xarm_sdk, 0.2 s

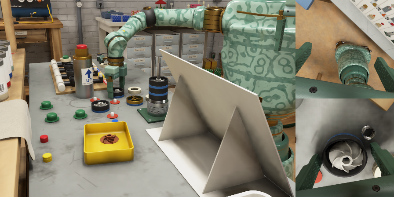R 470 -479 17, 0 0 -100, -96 -29 0, 86. L 526 220 305, 0 0 -100, 0 -100 0, 110. Base. Camera 1263 372 430, -71 -61 -36, -65 76 1
right.set_servo_cartesian([469.8, -479.4, 16.6, 180.0, -0.2, -73.0])
right.set_gripper_position(662)
left.set_servo_cartesian([526.1, 219.8, 305.4, -180.0, 0.1, 0.0])
left.set_gripper_position(850)
base.move(0.0, 0.0, 0.0)

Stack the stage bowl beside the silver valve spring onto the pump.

right.set_servo_cartesian([470.3, -479.7, 14.9, 180.1, -0.2, -73.0])
left.set_servo_cartesian([526.0, 219.9, 305.4, -180.0, 0.0, 0.0])
